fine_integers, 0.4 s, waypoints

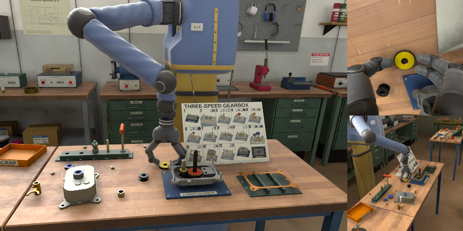R 673 -235 14, 0 -1 -100, 23 97 -1, 51, tips 0 -38 161, 15 36 162, -15 36 162. Base. Camera 1659 -273 552, -95 6 -31, 6 100 2
67289,-23511,1445,-3641,-31191,84,5085,0,-3758,16120,1517,3578,16237,-1517,3576,16245,0,0,0

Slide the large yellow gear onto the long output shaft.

67269,-23521,894,-3665,-31189,90,5161,0,-3805,16047,1517,3602,16246,-1517,3601,16254,-1,-4,-7
